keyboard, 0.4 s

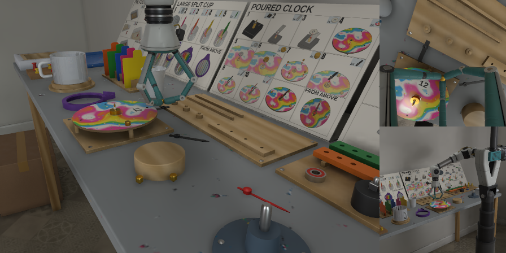R -64 256 689, 0 100 0, 49 0 -87, 7, tips 0 -10 166, 9 5 167, -9 5 167. Camera 284, 0 39 92, 100 0 0

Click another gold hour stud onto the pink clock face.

> a18 r2 w6 x7 index 1 1 1
